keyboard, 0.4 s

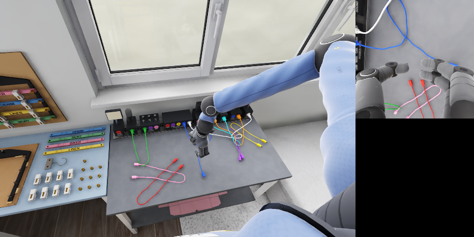R 138 865 544, -4 99 15, 46 15 -88, 24, tips 0 -24 158, 15 23 160, -15 23 160. Base. Head -16 49. Camera 961, 3 75 66, 100 -3 0

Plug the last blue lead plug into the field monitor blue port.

> d15 f9 s41 k3 q28 l2
